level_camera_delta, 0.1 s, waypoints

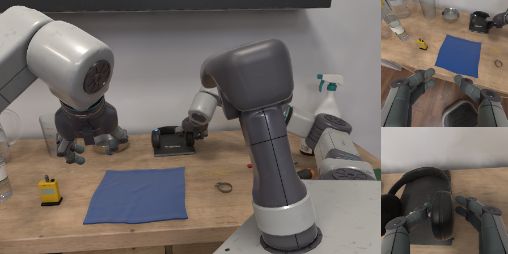R -9 427 1026, -18 67 72, 98 9 17, 42, tips 0 -30 145, 12 29 146, -12 29 146. L -186 236 493, -19 79 59, 95 0 30, 36, tips 0 27 146, 12 -26 147, -12 -26 147. Camera 1363, -1 36 93, 100 2 0

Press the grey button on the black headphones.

R501490498500499500515t500491500i500508500m500508500 L500500501500500500499t500500500i500500500m500500500
